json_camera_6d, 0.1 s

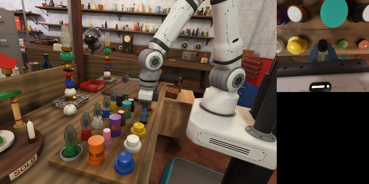R 23 98 570, -8 94 34, 18 -33 93, 25. Camera 340, 9 -93 -35
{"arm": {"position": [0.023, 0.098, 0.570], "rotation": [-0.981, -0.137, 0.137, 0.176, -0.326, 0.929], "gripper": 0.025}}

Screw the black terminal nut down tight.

{"arm": {"position": [0.022, 0.098, 0.570], "rotation": [-0.773, -0.277, 0.571, 0.630, -0.224, 0.744], "gripper": 0.000}}
